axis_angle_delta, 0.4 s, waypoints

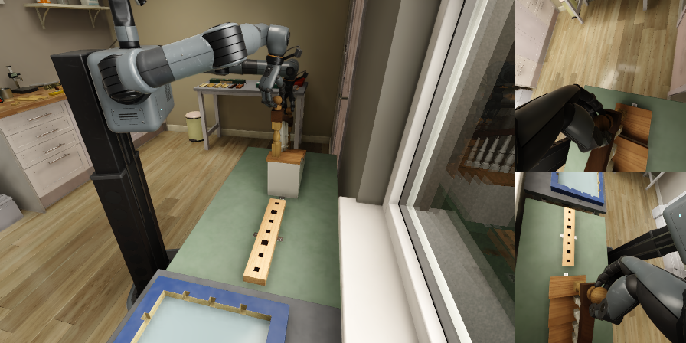R 546 47 434, 36 31 -88, -76 -45 -47, 30, tips 16 22 123, 25 67 124, 6 70 125, -13 40 64. L 667 394 285, 17 -44 -88, 48 -74 47, 30, tips 18 -24 123, 26 -69 124, 6 -71 125, -13 -40 63. Base. Camera 391 -958 703, 6 86 -50, 100 -8 -2

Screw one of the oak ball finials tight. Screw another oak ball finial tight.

right position: -0.2 0.3 0.0; rotation: 0.00 0.00 -1.00 51.5; gripper: 1.5; thumb: 0.1 1.3 -0.2; index: 0.0 -0.4 -0.1; middle: 0.0 -0.8 -0.2; ring: 0.0 0.0 -0.5
left position: 0.2 -0.1 0.0; rotation: 0.00 -0.01 -1.00 51.4; gripper: 1.4; thumb: 0.1 -1.3 -0.3; index: -0.1 0.6 -0.1; middle: 0.0 1.0 -0.2; ring: 0.0 0.0 -0.5
base: 0.0 0.0 0.0
